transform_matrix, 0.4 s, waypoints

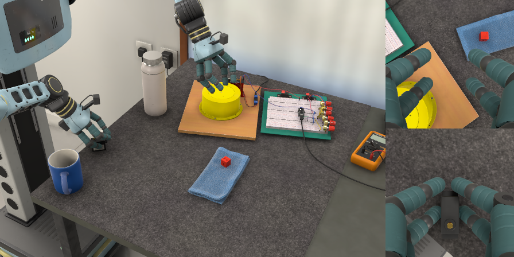R 343 -51 788, 43 38 -82, 66 -75 0, 5, tips 19 -12 130, 19 9 129, -19 16 131, -19 -16 131. L 620 165 942, 56 -16 -81, -26 -96 0, 38, tips 19 27 131, 19 -27 131, -19 -28 131, -19 27 131. Camera 1095 -855 1627, -39 70 -60, 87 49 0
right matrix: 0.619 0.656 0.432 0.343 0.536 -0.755 0.378 -0.051 0.574 -0.002 -0.819 0.788; gripper: 0.005; thumb: 0.019 -0.012 0.130; index: 0.019 0.009 0.129; middle: -0.019 0.016 0.131; ring: -0.019 -0.016 0.131
left matrix: 0.784 -0.264 0.562 0.620 -0.213 -0.965 -0.155 0.165 0.583 0.002 -0.812 0.942; gripper: 0.038; thumb: 0.019 0.027 0.131; index: 0.019 -0.027 0.131; middle: -0.019 -0.028 0.131; ring: -0.019 0.027 0.131

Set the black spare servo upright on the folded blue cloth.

right matrix: 0.619 0.656 0.432 0.343 0.536 -0.755 0.378 -0.051 0.574 -0.003 -0.819 0.789; gripper: 0.006; thumb: 0.019 -0.013 0.129; index: 0.019 0.011 0.130; middle: -0.019 0.011 0.129; ring: -0.019 -0.010 0.129
left middle: -0.019 -0.027 0.131; ring: -0.019 0.026 0.131
